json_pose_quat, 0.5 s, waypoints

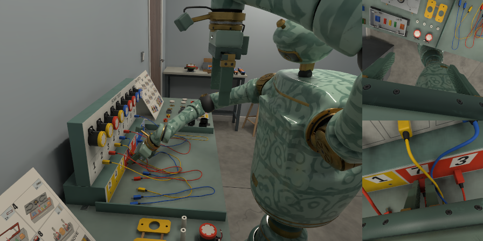R 637 -218 38, 71 -5 -70, -7 -100 0, 12. L 347 220 492, 0 0 -100, 0 -100 0, 110. Base. Camera 431 711 620, -1 -93 -38, -100 0 4
{"right": {"position": [0.637, -0.218, 0.038], "rotation": [0.015, 0.922, -0.030, 0.385], "gripper": 0.012}, "left": {"position": [0.347, 0.220, 0.492], "rotation": [0.001, 1.000, 0.002, 0.000], "gripper": 0.110}, "base": [0.000, 0.000, 0.000]}

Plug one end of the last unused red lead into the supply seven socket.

{"right": {"position": [0.648, -0.219, 0.039], "rotation": [0.015, 0.920, -0.030, 0.389], "gripper": 0.000}, "left": {"position": [0.348, 0.220, 0.491]}}
